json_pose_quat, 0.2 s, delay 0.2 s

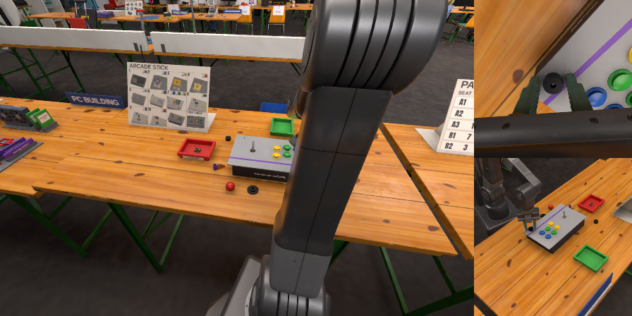R 464 48 75, 0 0 -100, 46 89 0, 35. Base. Camera -94 38 569, 67 33 -67, 45 -90 0
{"arm": {"position": [0.464, 0.048, 0.075], "rotation": [0.001, -0.237, -0.971, -0.001], "gripper": 0.035}, "base": [0.000, 0.000, 0.000]}

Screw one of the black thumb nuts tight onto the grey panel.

{"arm": {"position": [0.464, 0.048, 0.074], "rotation": [0.002, -0.088, -0.996, -0.001], "gripper": 0.015}}
